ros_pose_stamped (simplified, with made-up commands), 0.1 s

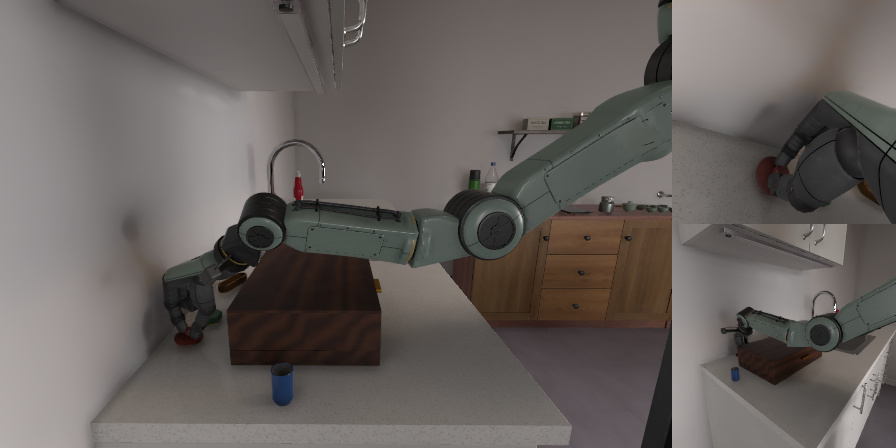R 909 26 31, 16 -7 -98, 91 -38 18, 0, tips 20 42 147, 22 69 148, 8 53 84, -14 48 75. Base. Camera 628 582 354, 3 -97 -23, -100 -3 0
pose: {position: {x: 0.9086, y: 0.0259, z: 0.0312}, orientation: {x: 0.829, y: 0.553, z: 0.049, w: 0.073}}
gripper: {position: 0.0002}
thumb: {thumb_x: 0.0201, thumb_y: 0.0416, thumb_z: 0.1472}
index: {index_x: 0.0218, index_y: 0.0688, index_z: 0.1484}
middle: {middle_x: 0.0081, middle_y: 0.0531, middle_z: 0.0838}
ring: {ring_x: -0.0137, ring_y: 0.0482, ring_z: 0.0748}
base: {forward: 0.0000, left: 0.0000, turn_left: 0.000}

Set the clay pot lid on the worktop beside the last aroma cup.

pose: {position: {x: 0.9086, y: 0.0258, z: 0.0299}, orientation: {x: 0.829, y: 0.553, z: 0.048, w: 0.074}}
gripper: {position: 0.0000}
thumb: {thumb_x: 0.0205, thumb_y: 0.0486, thumb_z: 0.1450}
index: {index_x: 0.0231, index_y: 0.0612, index_z: 0.1457}
middle: {middle_x: 0.0081, middle_y: 0.0531, middle_z: 0.0799}
ring: {ring_x: -0.0137, ring_y: 0.0487, ring_z: 0.0719}
